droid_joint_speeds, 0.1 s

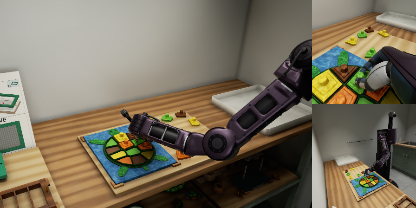R joints 39 2 58 64 -78 -72 124, 407 -535 60, 24 -51 -83, -91 -41 0, 5, tips 13 26 104, 13 51 105, 5 37 58, -8 34 51, -18 34 46. Torso joints 768. Base. Camera 684 374 679, -31 -84 -45, -94 33 4

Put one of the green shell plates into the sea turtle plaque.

[-0.01, 0.00, 0.00, 0.01, 0.01, 0.00, 0.00, 0.94, 0.000, -0.020, 0.000, 0.000, 0.021, 0.001, 0.000, 0.000, 0.000, 0.000, 0.000, 0.000, 0.000, 0.000, 0.000, 0.000, 0.000, 0.000, 0.00]
